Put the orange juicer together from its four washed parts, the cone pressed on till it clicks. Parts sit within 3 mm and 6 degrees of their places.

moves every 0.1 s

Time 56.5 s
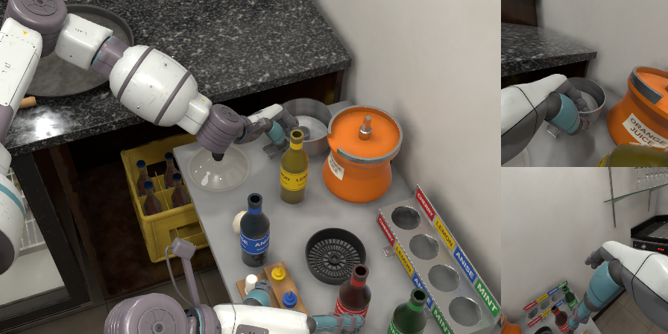C551 R517710360544566561586487451119t521486652i530630654m506630655e491740247 L525802514565575489483500402006t521456654i530428654m506431655e385715523

Li500504500m500500499
Li500504500m500499499
Li500505500
Lt501491498i500504499m500503500
Lt503475491i500513494m500509497
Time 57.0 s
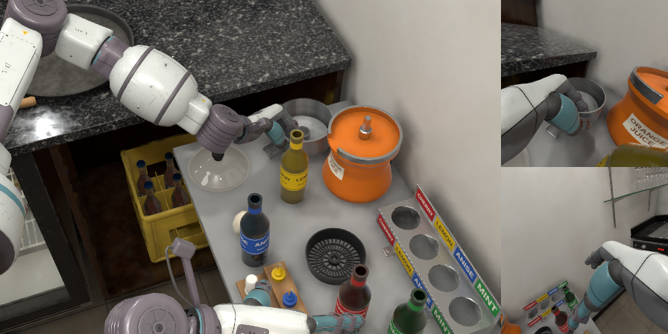C551 R517710360544566561586487451119t521486652i530630654m506630655e491740247 L525802515565575489483500402002t522455653i530434654m506432654e385715523

Lt505461482i499522488m501514494
Lt506458479i499525486m501515492
L500498500501500500500i498525486m501515492
L500494499503500499500i498525487
L500489499507499499500
L500482498511498498500m502515492
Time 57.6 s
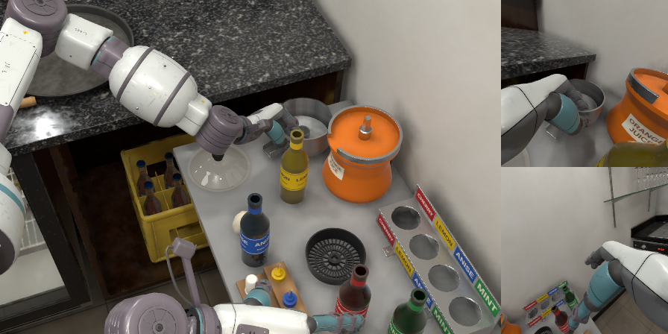C551 R517710361544566561586487451119t521486652i530630654m506630655e491740247 L525800515566575492483505402000t522452652i530434654m505433654e385715523

L498475496514498497500
L494470494515498497500t505461480i498528485
L486466492513499497500
L477464489509501498500
L470462487505503499500
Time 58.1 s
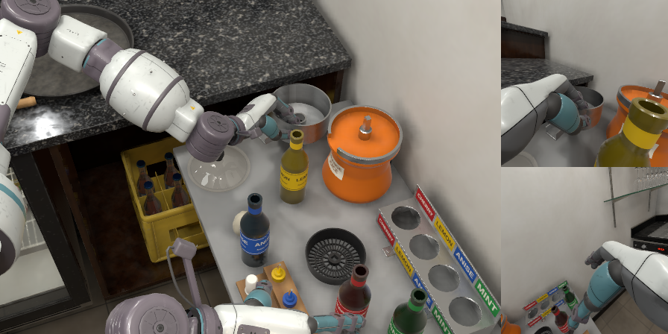C551 R518710361544566561587488451119t521486652i530630654m506630655e491740246 L520785512569572509485526405000t523451652i530433655m506434654e379716523

L467460485502504499500e452513499
L474458485501504499500e460509497
L487458487501504500500
L505456488500505500500
L520455490500505500500
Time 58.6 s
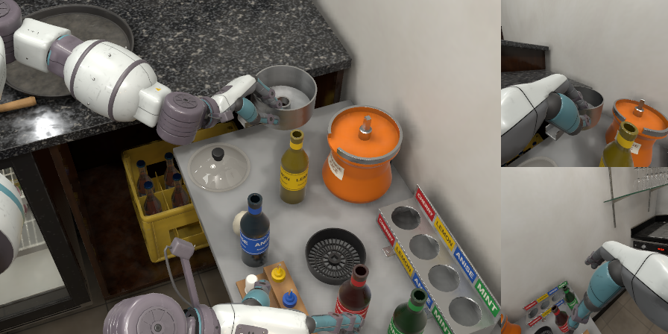C551 R517710360544566561586487451119t521486652i530630654m506630655e490740246 L511764505570572506479528406000t523451652i530433655m506434654e363720523

L530454492500505499500t503462481
L534454492501504499500
L535459488501504499500
L538468484501504500500
L542480478501504500500
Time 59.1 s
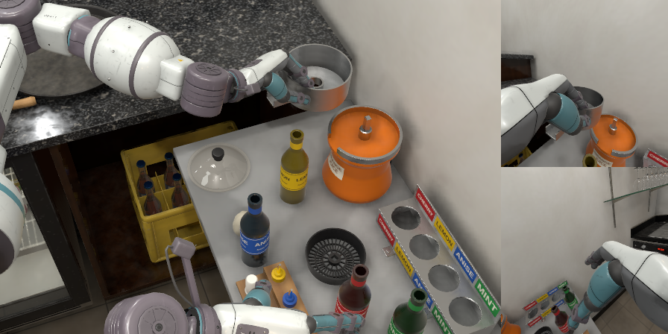C551 R517710361544566561586487451119t521486652i530630654m506630655e491740246 L528744499570571501472528408000t523452652i530433655m506434654e377713523

L545490473501504499500
L545498471501504499500e551482494
L542501473501504499500
L533504477500503500500
L522505484500502499500
